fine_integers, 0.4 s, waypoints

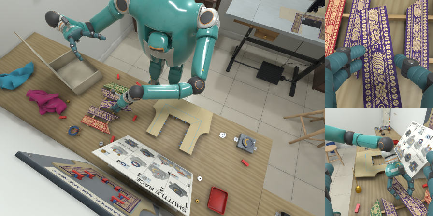R 399 -222 352, 24 96 -16, 97 -24 1, 126, tips 0 -75 146, 12 74 147, -12 74 147. L 530 -104 80, 15 -63 -76, -99 -6 -14, 41, tips 0 30 145, 12 -26 146, -12 -30 147. Base. Camera 775 287 858, -38 -15 -91, -38 93 0
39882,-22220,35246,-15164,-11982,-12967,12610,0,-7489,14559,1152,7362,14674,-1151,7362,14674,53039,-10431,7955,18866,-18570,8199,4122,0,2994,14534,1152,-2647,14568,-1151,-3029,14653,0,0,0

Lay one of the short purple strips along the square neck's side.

39885,-22219,35230,-15171,-11984,-12963,12610,0,-7487,14559,1152,7360,14675,-1151,7360,14675,52827,4503,9455,23007,-15058,9205,2633,0,2658,14474,1152,-2612,14559,-1151,-2534,14581,0,-6,0
